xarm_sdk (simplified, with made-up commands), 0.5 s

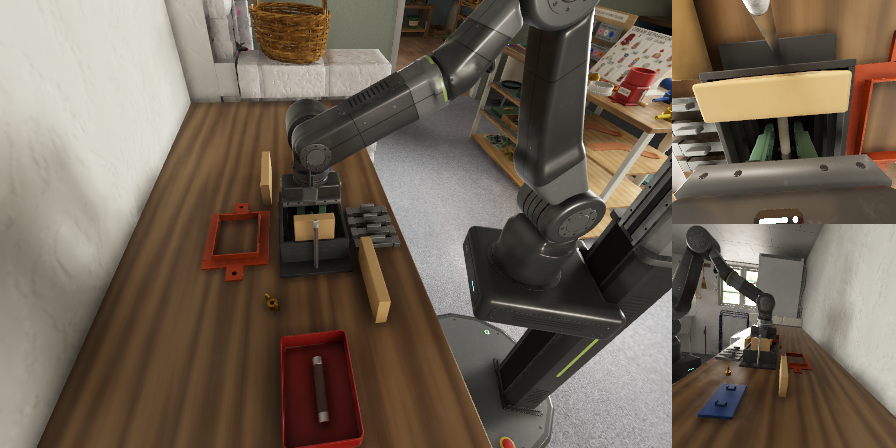R 560 102 26, 0 0 -100, 95 31 0, 28. Base. Camera 435 614 502, 11 -74 -67, -98 -17 3
arm.set_servo_cartesian([560.3, 102.3, 25.7, -179.7, 0.2, 108.1])
arm.set_gripper_position(215)
base.move(0.0, 0.0, 0.0)

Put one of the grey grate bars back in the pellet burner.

arm.set_servo_cartesian([529.3, 103.6, 97.4, -180.1, -0.1, 108.1])
arm.set_gripper_position(339)
